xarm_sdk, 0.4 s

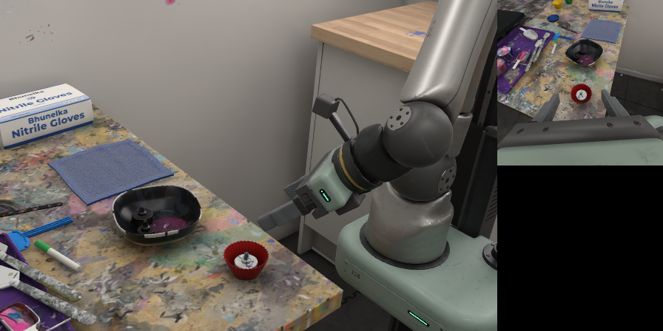R 352 -18 142, 29 -66 -69, -91 -41 0, 80. Camera 812 445 577, -56 -66 -50, -77 63 4
arm.set_servo_cartesian([351.9, -18.2, 141.7, 179.9, -46.5, -66.0])
arm.set_gripper_position(621)

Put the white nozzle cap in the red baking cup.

finish()
